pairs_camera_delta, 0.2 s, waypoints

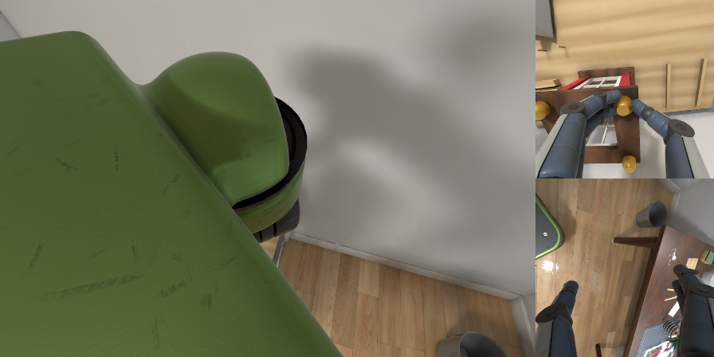R 406 717 579, 43 51 75, 90 -28 -33, 126, tips 0 -75 146, 12 74 147, -12 74 147. L -310 -102 1042, 3 59 81, -86 -40 32, 14, tips 0 17 144, 12 -13 146, -12 -17 146. Base. Head 68 55. Camera 998, 0 -58 -82

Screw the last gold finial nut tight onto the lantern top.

R: position x=+0 y=+0 z=+0 rotation rx=+0.0 ry=-0.1 rz=+0.0 index index_x=+0 index_y=+0 index_z=+0 middle middle_x=+0 middle_y=+0 middle_z=+0 | L: position x=+0 y=-1 z=+0 rotation rx=-0.1 ry=+3.1 rz=+4.3 grip=-14 thumb thumb_x=+0 thumb_y=-21 thumb_z=-10 index index_x=+0 index_y=+16 index_z=-7 middle middle_x=+0 middle_y=+20 middle_z=-9 | base forward=+0 left=+0 turn_left=+0.0
